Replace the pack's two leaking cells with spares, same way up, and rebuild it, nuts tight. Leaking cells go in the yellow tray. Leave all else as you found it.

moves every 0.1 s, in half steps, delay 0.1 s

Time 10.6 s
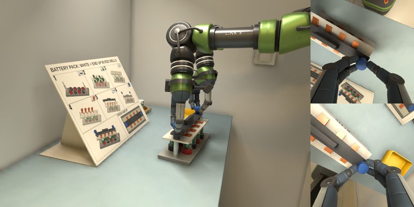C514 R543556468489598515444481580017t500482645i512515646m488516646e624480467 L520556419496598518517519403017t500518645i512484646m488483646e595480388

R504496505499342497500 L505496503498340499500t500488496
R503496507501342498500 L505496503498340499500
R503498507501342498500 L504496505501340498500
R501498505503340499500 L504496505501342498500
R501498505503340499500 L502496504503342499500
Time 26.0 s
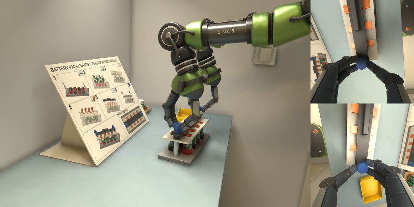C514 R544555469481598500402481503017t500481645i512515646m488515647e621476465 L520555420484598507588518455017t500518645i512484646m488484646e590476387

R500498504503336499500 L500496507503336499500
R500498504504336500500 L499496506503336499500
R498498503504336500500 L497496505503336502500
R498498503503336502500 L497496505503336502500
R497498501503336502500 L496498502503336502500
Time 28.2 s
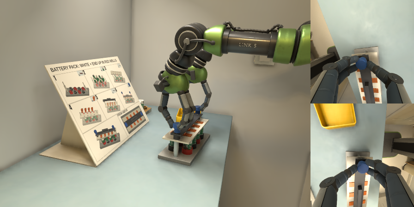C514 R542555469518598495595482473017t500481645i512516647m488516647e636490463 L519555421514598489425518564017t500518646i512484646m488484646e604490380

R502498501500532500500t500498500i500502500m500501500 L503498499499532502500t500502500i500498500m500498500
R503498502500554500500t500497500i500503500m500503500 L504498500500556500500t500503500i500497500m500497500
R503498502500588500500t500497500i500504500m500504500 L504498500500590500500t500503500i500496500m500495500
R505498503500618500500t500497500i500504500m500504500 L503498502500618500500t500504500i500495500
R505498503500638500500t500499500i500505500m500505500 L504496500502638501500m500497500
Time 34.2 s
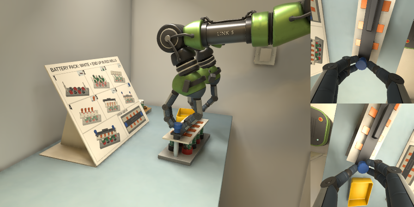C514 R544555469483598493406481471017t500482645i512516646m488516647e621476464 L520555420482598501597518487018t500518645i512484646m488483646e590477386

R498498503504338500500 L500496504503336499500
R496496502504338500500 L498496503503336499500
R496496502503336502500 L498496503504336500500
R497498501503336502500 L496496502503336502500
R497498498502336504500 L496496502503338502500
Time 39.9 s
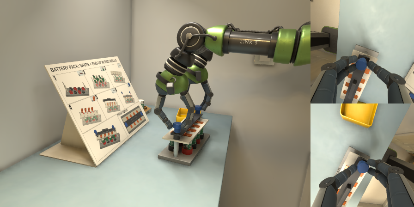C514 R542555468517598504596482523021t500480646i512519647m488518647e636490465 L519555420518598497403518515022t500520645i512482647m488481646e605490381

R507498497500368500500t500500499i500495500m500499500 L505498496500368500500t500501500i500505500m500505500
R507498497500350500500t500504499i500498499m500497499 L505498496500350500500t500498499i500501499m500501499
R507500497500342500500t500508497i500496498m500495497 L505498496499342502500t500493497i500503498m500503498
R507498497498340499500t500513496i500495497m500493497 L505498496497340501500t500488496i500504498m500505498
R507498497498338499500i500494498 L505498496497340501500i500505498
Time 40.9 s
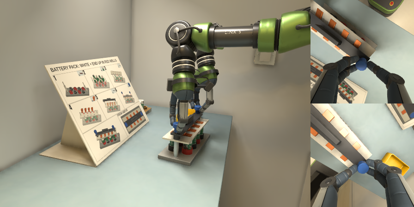C514 R544555468487598514436481574017t500481645i512516647m488516647e624479466 L520555419494598517531518407018t500518645i512484646m488483646e593479388

R504498505501340498500 L505496503501340498500
R504498505501338498500 L504496505501338498500
R502498504503338499500 L502496504501338498500
R500498504503338499500 L502496504501338498500
R500498504504338500500 L500496504503338499500
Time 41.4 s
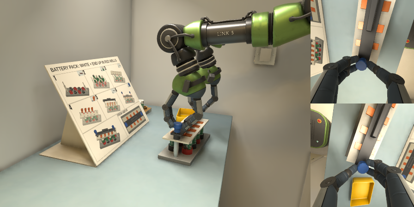C514 R544555469482598494405481476017t500481645i512516646m488515646e622477464 L520555420482598501597518486018t500519645i512485646m488483646e590477386

R499498502504338500500 L500496504504338500500
R499498502504338500500 L499496502504336500500
R497496501503336502500 L499496502504336500500
R497496501503336502500 L497494501503336502500
R498496499502336504500 L497494501503338502500
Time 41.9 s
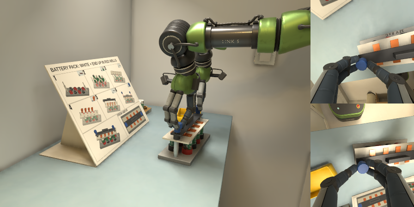C514 R543555469497598481479481404017t500481645i512516646m488515646e628483462 L520555420491598484555519581018t500519645i512485646m488484646e596484381

R497494498502338504500 L498494499503338502500
R498494496502338504500 L498492499502338504500
R498494496501342505500 L497492498502340504500
R498494496501358505500 L496492500502358504500
R497494498501382505500 L496492500501382505500
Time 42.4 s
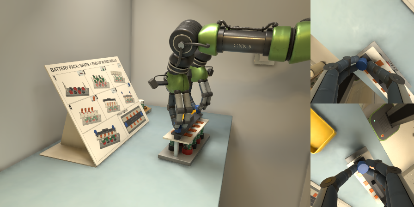C514 R543554469516598488577480439017t500481645i512516647m488515646e635489462 L520555420511598483451520585018t500519645i512485646m488484646e603490379

R498494499501422505500 L497492501501422505500
hold
Lt500493498i500505499m500505499
R500498500 Lt500494498i500503499m500503499
hold
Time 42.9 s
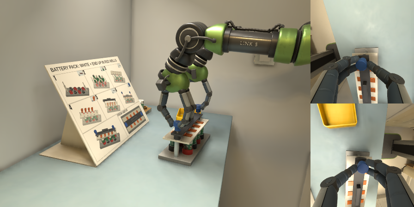C514 R543554468517598497596482477017t500481645i512516647m488515646e637490463 L519554420514598490419518557018t500519645i512484646m488483646e604490380

Li500504498
hold
hold
R503494499 L503492499
R503488499 L503488499
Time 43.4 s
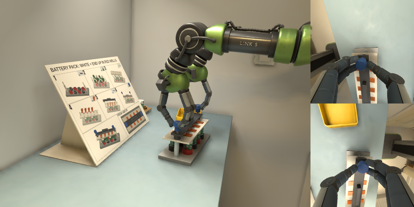C514 R542554469517598496596483477017t500481645i512516647m488515646e637490463 L519554420514598490420518557018t500518645i512484646m488482646e604491380

R503478499 L503478499
R504470500 L503472499
R504466500 L503466499
R503464499 L503464499
R503474499 L503472499
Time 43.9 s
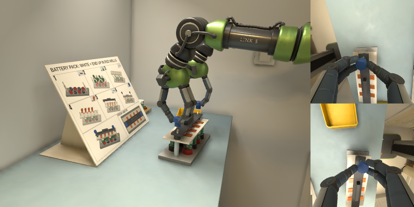C514 R542549469517599496596483477017t500481645i512516647m488515646e637490463 L519549420514598490420518557018t500518645i512484646m488483646e605491380

hold
Rt500510496m500493498
hold
hold
hold
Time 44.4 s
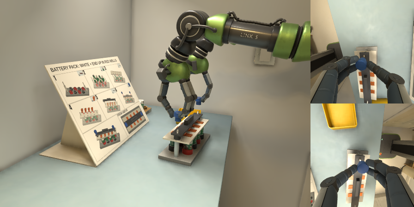C514 R542547469517598496596483477017t500482645i512516647m488516647e637490463 L519547420514598490420518557018t500518645i512484646m488483646e605491380

Rt500506498i500495498m500495498 B503499504
B510497514
R502498501 L502500501 B521494529
Rt500507498 B532491544
B540488555
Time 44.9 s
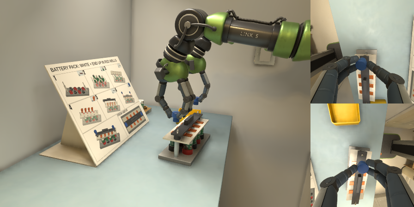C514 R535546463517599497597483483018t500481645i512517646m488516647e625490464 L515546413514599491416517552018t500518645i512484646m488483646e599490378

B545487562
B547487565
B545488563
R509494496500500500500 Lm500505499 B540489556
B532492545
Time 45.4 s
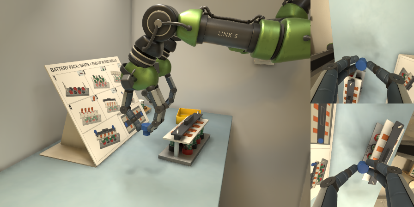C514 R503547441518598501598482505018t500481645i512517646m488516647e594490461 L494547388517598494407518532018t500518645i512484646m488483646e588491371

B522494531
B510497515
hold
R508496502
hold
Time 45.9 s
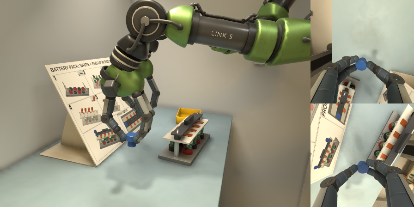C514 R495547431518598502598482512018t500481645i512517646m488516647e586491458 L490547377517598495405518525018t500518645i512484646m488483646e585491369

hold
hold
hold
hold
hold
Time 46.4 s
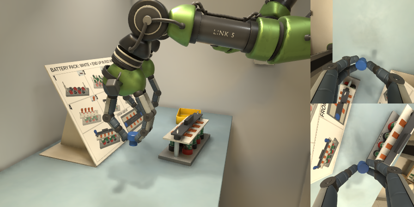C514 R495547431518598502598482512018t500481645i512517646m488516647e586490458 L490547377517598495405518525018t500518645i512484646m488483646e584490369

hold
R505510508 L506510501
R503530514500504500500 L508528502500502500500
R503564530500514500500 L512564503500506500500
R503592541500526500500 L519592504500512500500
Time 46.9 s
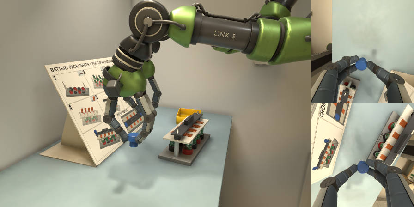C514 R496549432518598502598482511018t500481645i512517646m488516647e586490459 L491549377517598495405518526018t500518645i512484646m488483646e585491369

R506612552500534500500 L522614506500516500500
R508614553499536502500 L525616505500516500500
R509596540501526503500t500508497i500493497m500494498 L519596504499512502500i500505499m500506498
R506570525501516503500t500509497m500493498 L513568501t500493498i500506499m500507498
R506540510t500510497 L506538501501504503500t500492497i500506498m500508497
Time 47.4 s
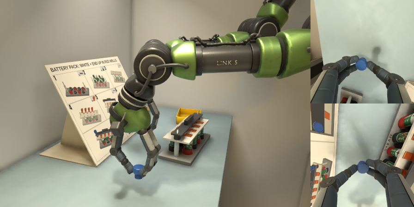C514 R496570441518598498598482491018t500481645i512516646m488516647e585490461 L494571378517598493408518534018t500518645i512484646m488483646e585491369

R502518504t500508497i500494498m500494498 Lt500493498i500505498m500506497
Rt500507498i500495499m500495499 Lt500495499i500504499m500505498
hold
hold
Ri500494498m500494498 Lt500494498
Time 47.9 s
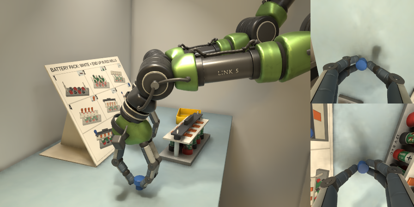C514 R496574441517598498598483489018t500482645i512517646m488516647e584490461 L494574378516598494408517536018t500519645i512484646m488483646e585491369

hold
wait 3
R503498499
hold
hold
R500504500497500501500 L504504500
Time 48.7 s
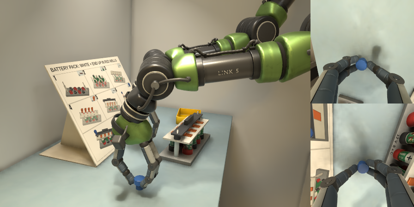C514 R496574441517599498598483489018t500481645i512517646m488516647e584490461 L494574378516598494408517536018t500519645i512484647m488483646e585491369

R500512500 L503510499
R502518501497500501500 L503516499
R504518500 L502516501
R504514500 L502512501
hold
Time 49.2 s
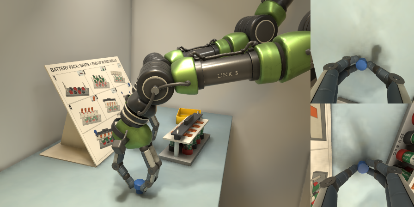C514 R496577441517598497598483489018t500481645i512517646m488516647e583489461 L495577378516598494408518536018t500519645i512484647m488483646e584490369

hold
R502498501 L504498500
hold
hold
R502498501500504500500t500503499i500497499m500497499 L502498501499504502500t500497499i500502499m500502499
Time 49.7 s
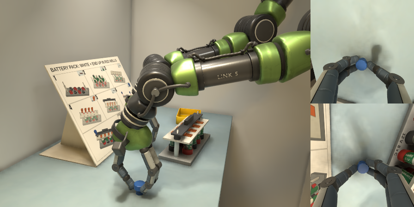C514 R496578441517599497598483489018t500481645i512517646m488516647e583489461 L495577378516598494408517536018t500519645i512484647m488483646e584490369

R502498501500508500500t500499500i500499500m500499500 L502498501499508502500t500501500i500501500m500501500
Rt500498500i500502500m500502500 Lt500502500i500498500m500498500
Rt500497500i500503500m500503500 L503496499t500503500i500497500m500497500
R504498500t500497500i500504500m500504500 L503496499500502500500t500503500i500495500m500496500
R504494500t500492500i500508500m500510500 L503494499t500507500i500490500m500492500
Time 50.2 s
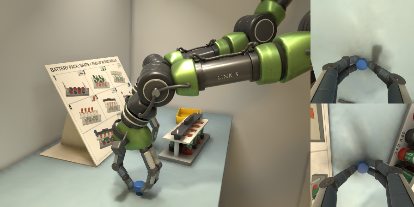C514 R496578441517598496598483486024t500478645i512519646m488519647e582488461 L495577378515599493409517539024t500522645i512481647m488481646e584490369

R504480500t500494500i500508500 L503480499
R503462502i500506500 L503464502502502501500
R507444516501502503500 L505450508505510503500m500497501
R513434536501506503500 L509446517511526504500
R522430576502512508500 L513446536524554510500
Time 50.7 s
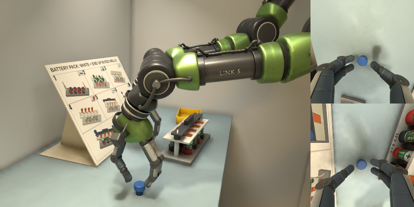C514 R496571443516599496598484485037t500472645i512527646m488527647e587492463 L495571379514599494411515544038t500528645i512473647m488473647e587492369

R530432613503516511500 L518450555537582515500
R534438646506520513500 L523456572547604523500
R531444663506522513500 L524458582552616531500
R526450671506524513500 L522460588554622539500
R518456674506524513500 L521460589554624546500
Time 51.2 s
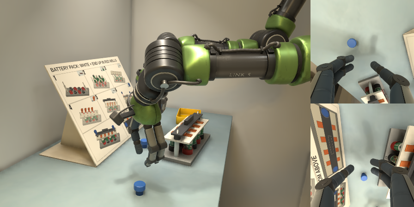C514 R501558470507600497596493472038t500472645i512527646m488527647e601500473 L498563393502599517458485590038t500528645i512473647m488473647e590494366

R509462676507522511500 L521462589553624552500
R501468675506522510500 L524464589551622558500
R489476675505522508500 L526464590549618566500
R477482675505520508500 L527464591549614571500
R465494672504520505500 L529464592546608579500
